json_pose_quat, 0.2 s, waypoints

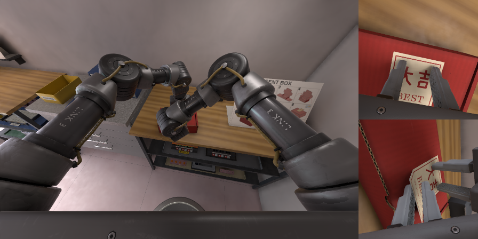R 569 6 97, 79 0 -61, 61 0 79, 12. L 651 -9 90, 21 -4 -98, 0 -100 4, 36. Base. Head 0 50. Camera 126 1 623, 64 0 -77, 0 -100 0
{"right": {"position": [0.569, 0.006, 0.097], "rotation": [0.311, 0.635, 0.635, 0.312], "gripper": 0.012}, "left": {"position": [0.651, -0.009, 0.090], "rotation": [0.021, 0.994, 0.004, 0.107], "gripper": 0.036}, "base": [0.000, 0.000, 0.000], "head": [-0.001, 0.872]}

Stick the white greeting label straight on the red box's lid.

{"right": {"position": [0.559, -0.004, 0.107], "rotation": [0.309, 0.636, 0.636, 0.310], "gripper": 0.016}, "left": {"position": [0.651, -0.011, 0.085], "rotation": [0.025, 0.994, 0.008, 0.102]}}
